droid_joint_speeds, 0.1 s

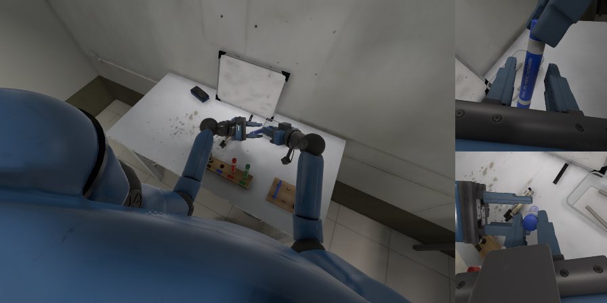R joints -17 10 106 31 -71 -19, 569 51 982, 47 65 -59, 69 -69 -21, 19. L joints 8 5 95 66 -69 80, 578 91 944, 52 -79 -32, -82 -36 -44, 39. Torso joints 695. Base. Camera 91 27 1603, 45 19 -87, 40 -92 0

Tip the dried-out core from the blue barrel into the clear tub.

[0.00, 0.00, 0.00, 0.00, 0.00, 0.00, 1.00, -0.06, 0.03, -0.09, 0.00, 0.08, -0.03, 0.59, 0.000, 0.000, 0.000, 0.00]
